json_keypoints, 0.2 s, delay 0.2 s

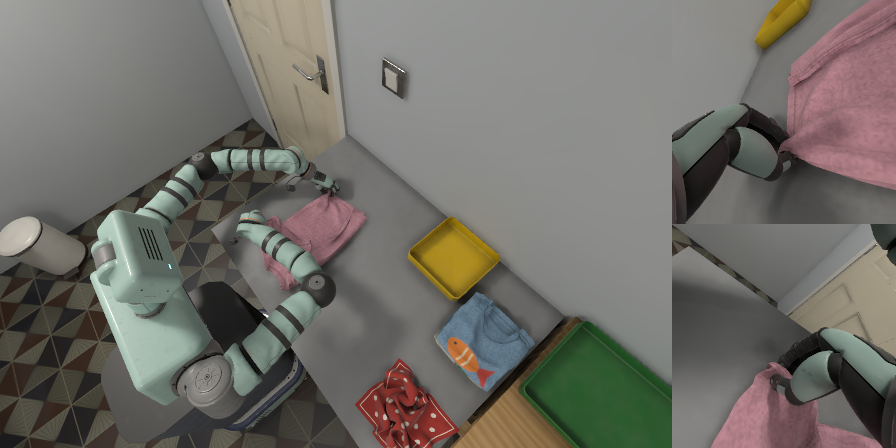R 414 190 12, 0 1 -100, 40 92 1, 1, tips 14 36 101, 17 49 103, 3 51 103. L 678 132 11, 3 -3 -100, -67 74 -4, 0, tips 14 -37 100, 17 -49 103, 4 -51 103. Base. Camera 371 -455 983, 22 43 -88, 77 -63 -11
{"right": {"points": [413.5, 188.1, 131.7, 409.8, 180.1, 11.5, 418.2, 199.4, 11.8], "thumb": [14.0, 36.3, 100.7], "index": [17.4, 49.2, 103.4], "middle": [3.5, 50.7, 103.0]}, "left": {"points": [674.1, 135.3, 131.0, 671.2, 139.1, 10.7, 684.6, 124.3, 11.6], "thumb": [14.1, -37.4, 100.1], "index": [17.3, -49.1, 103.0], "middle": [3.7, -51.0, 102.9]}, "base": [0.0, 0.0, 0.000]}

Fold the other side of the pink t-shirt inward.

{"right": {"points": [412.8, 185.3, 131.7, 409.2, 177.8, 11.5, 417.2, 196.1, 11.8], "thumb": [14.5, 43.2, 98.4], "index": [17.0, 41.1, 101.1], "middle": [3.5, 47.6, 103.1]}, "left": {"points": [676.0, 133.4, 130.7, 673.0, 137.2, 10.4, 686.4, 122.4, 11.3], "thumb": [14.2, -43.2, 99.0], "index": [17.0, -41.9, 101.5], "middle": [3.8, -47.8, 103.0]}, "base": [-0.1, 0.1, 0.000]}
